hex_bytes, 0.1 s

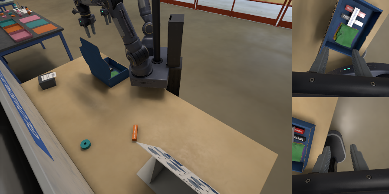R -363 528 1502, 0 100 0, 36 0 93, 38. L -417 475 1145, 0 100 0, 45 0 89, 45. Base. Camera 1675, -4 70 71, 100 6 0

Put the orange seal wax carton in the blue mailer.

800800800800800800A827AD6EE7C07FD802761910800800800
